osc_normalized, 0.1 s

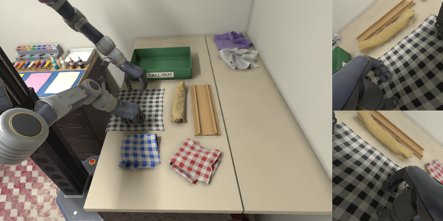R 396 -46 16, 0 10 -99, 99 13 1, 38, tips 15 21 124, 24 73 126, 7 73 125, -10 40 66, -21 39 59. L 388 144 35, -1 -11 -99, -99 12 0, 38, tips 15 -21 124, 24 -74 125, 7 -73 125, -10 -40 66, -21 -39 60. Base. Camera 602 -631 641, -8 71 -70, 100 4 -7

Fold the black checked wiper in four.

[0.000, 0.000, 0.000, 0.000, 0.000, 0.000, 0.19, 0.000, 0.000, 0.000, 0.000, 0.000, 0.000, 0.000, 0.000, 0.000, 0.000, 0.000, 0.000, 0.000, 0.000, 0.000, 0.000, 0.000, -0.007, 0.000, 0.000, 0.000, 0.21, 0.000, 0.000, 0.000, 0.000, 0.000, 0.000, 0.000, 0.000, 0.000, 0.000, 0.000, 0.000, 0.000, 0.000, 0.000, 0.000, 0.000, 0.000]
